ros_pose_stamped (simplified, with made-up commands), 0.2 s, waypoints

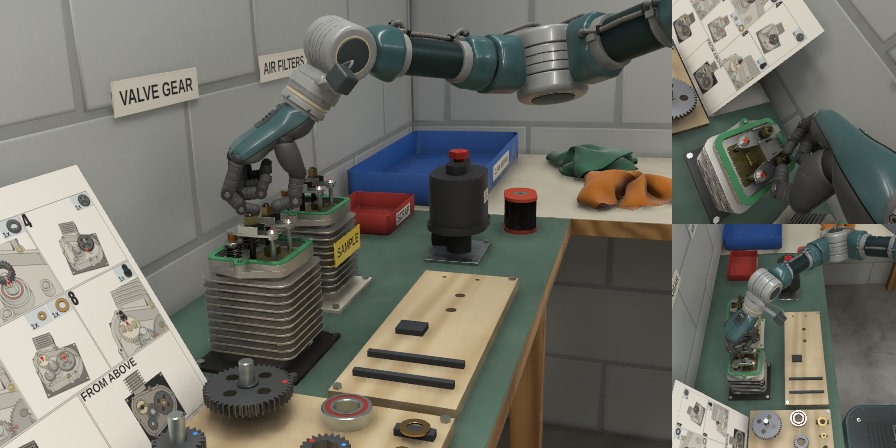R 617 -55 993, 0 0 -100, 83 56 0, 4, tips 17 33 106, 18 60 108, 6 44 74, -10 41 66, -22 39 60. Base. Camera 176 746 1240, 38 -88 -28, -92 -39 -5
pose: {position: {x: 0.6170, y: -0.0547, z: 0.9931}, orientation: {x: 0.469, y: 0.883, z: 0.000, w: 0.001}}
gripper: {position: 0.0041}
thumb: {thumb_x: 0.0174, thumb_y: 0.0330, thumb_z: 0.1064}
index: {index_x: 0.0180, index_y: 0.0604, index_z: 0.1081}
middle: {middle_x: 0.0065, middle_y: 0.0438, middle_z: 0.0743}
ring: {ring_x: -0.0096, ring_y: 0.0407, ring_z: 0.0661}
little: {little_x: -0.0217, little_y: 0.0388, little_z: 0.0599}
base: {forward: 0.0000, left: 0.0000, turn_left: 0.000}

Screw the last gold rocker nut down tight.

pose: {position: {x: 0.6171, y: -0.0544, z: 0.9930}, orientation: {x: 0.470, y: 0.883, z: 0.000, w: 0.001}}
gripper: {position: 0.0015}
thumb: {thumb_x: 0.0174, thumb_y: 0.0319, thumb_z: 0.1064}
index: {index_x: 0.0190, index_y: 0.0554, index_z: 0.1081}
middle: {middle_x: 0.0062, middle_y: 0.0439, middle_z: 0.0741}
ring: {ring_x: -0.0096, ring_y: 0.0408, ring_z: 0.0657}
little: {little_x: -0.0215, little_y: 0.0387, little_z: 0.0598}
